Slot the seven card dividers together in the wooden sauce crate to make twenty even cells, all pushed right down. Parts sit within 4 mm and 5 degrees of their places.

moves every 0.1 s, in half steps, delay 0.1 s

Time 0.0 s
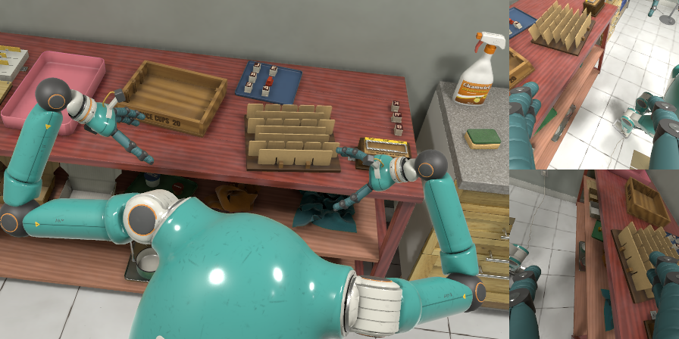C546 R576755493428560534511461591126t500425646i512574647m488574647e642773425 L452734496571567523533498405126t500575645i512426647m488426647e389759452

hold
R500492500e506484494 L499494499e507508524
R500476500501500499500e514456486 L499478499501500499500e521514562
R500460500e515436479 L499464499503500500500e531504580
R500460500e511434477 L499462499e534492577
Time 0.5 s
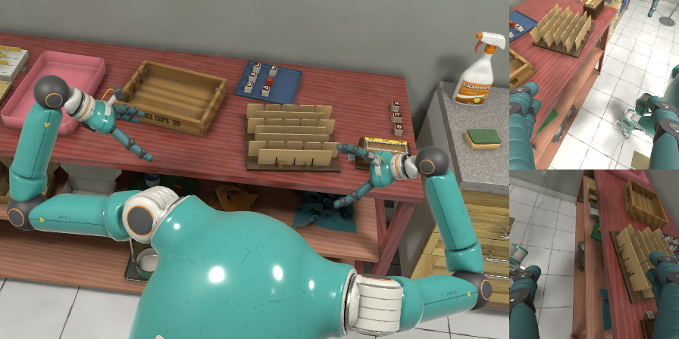C546 R576750493428560535510460591126t500425646i512574647m488574647e644764423 L451729496571566523532499405126t500575645i512426647m488426647e393760463

R501474499e507448479 L500470500e528486555
R500494500499500501500e504474484 L501488504499500501500e514490525
R501504501e503494491 Le504498507
R501504501 L500502500499500501500
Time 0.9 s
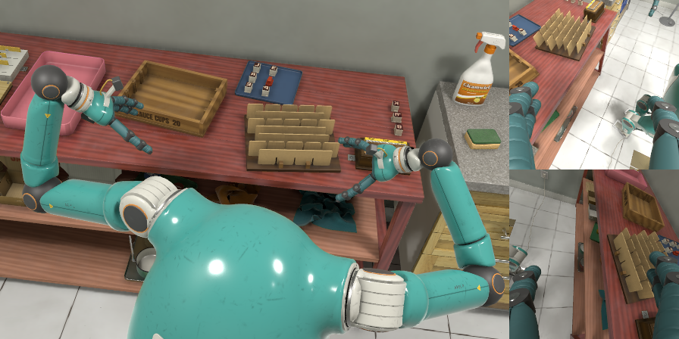C546 R576747493428560534511461591126t500425646i512574647m488574647e645757420 L452726496571567523532498405126t500575645i512426647m488426647e397758470

R500500500500500500500
hold
hold
R500498500 B499501497
B498504490
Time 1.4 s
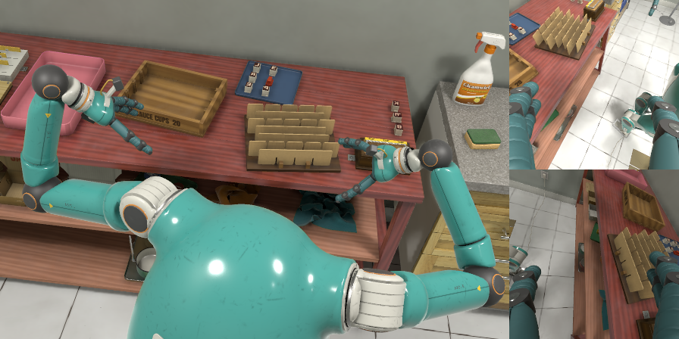C546 R576747493428560534511461591126t500425646i512574647m488574647e645757419 L452726496570567523532498405126t500575645i512426647m488426647e397758470

B496508481
B495513473
B493516465
B492519457
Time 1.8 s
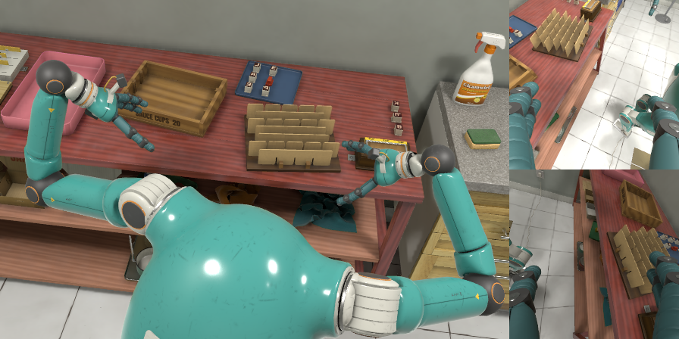C546 R578747489430560539517461590126t500425646i512574647m488574647e641757410 L454726500572567518526498404126t500575645i512426647m488426647e397758479

B491522449
B489525443
B488528437
B488531432
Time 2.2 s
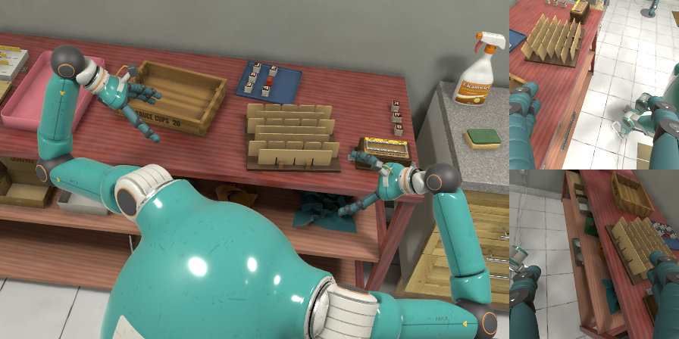C546 R580747479437560550531461587126t500425646i512574647m488574647e629757389 L460726510574567506510498401126t500575645i512426647m488426647e401758499

B487533428
B487534425
B486535421
B486536419
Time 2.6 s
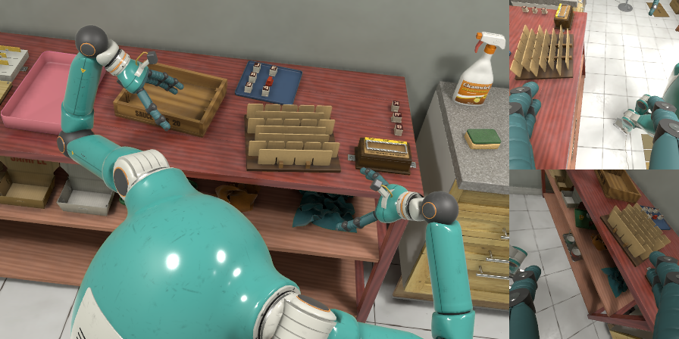C546 R580747464450560562549460578126t500425646i512574647m488574647e607757366 L469726521573567490488498401126t500575645i512426647m488426647e410758525

B486536418
B486536418
B486536419
B486536421
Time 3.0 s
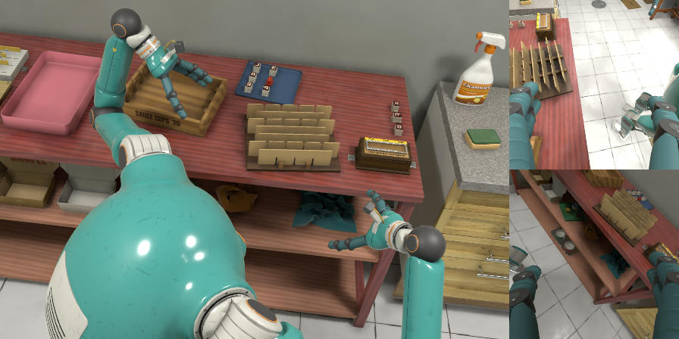C546 R577747446469560574569460561126t500425646i512574647m488574647e579757346 L486726532568567470461498408126t500575645i512426647m488426647e427758549

B487535423
B487533427
B488530431
B488528436
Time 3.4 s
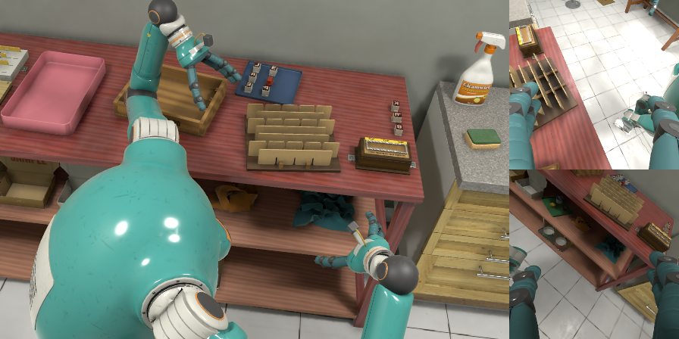C546 R570747433487560579581460544126t500425646i512574647m488574647e550757335 L501726537559567455441498419126t500575645i512426647m488426647e447758567

B489526441
B490523448
B492520455
B493516463
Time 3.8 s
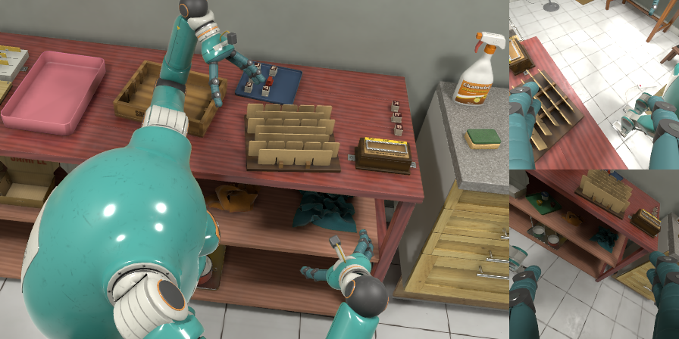C546 R563747425500560580587460530126t500425646i512574647m488574647e527757331 L512726539551567446429498430126t500575645i512426647m488426647e464758577

B494513471
B496509479
B498506487
hold
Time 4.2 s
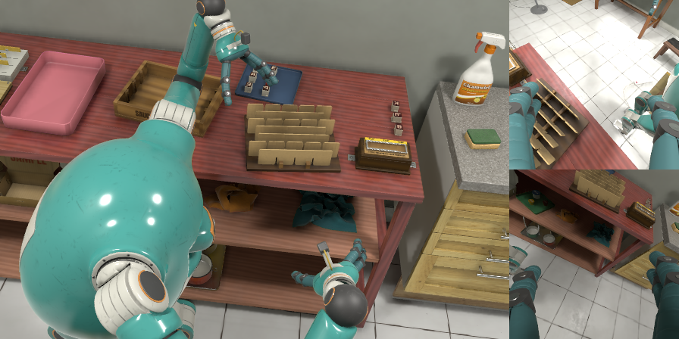C546 R560747422505560580589460524126t500425646i512574647m488574647e518757331 L517726539547567443424498435126t500575645i512426647m488426647e472758580

hold
hold
hold
hold
